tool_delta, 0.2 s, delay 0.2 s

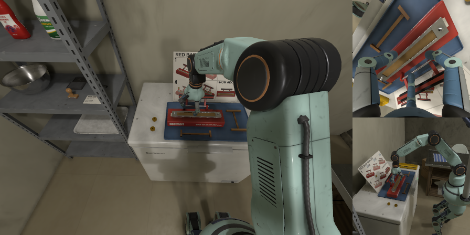R 84 539 489, -1 100 1, -27 -1 96, 67, tips 0 -41 147, 36 21 147, -36 21 147. Base. Head 0 52. Camera 665, 0 79 62, 100 0 0

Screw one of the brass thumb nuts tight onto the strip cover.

R591530500500500419499t500500500i500501500m500500500 B500500500
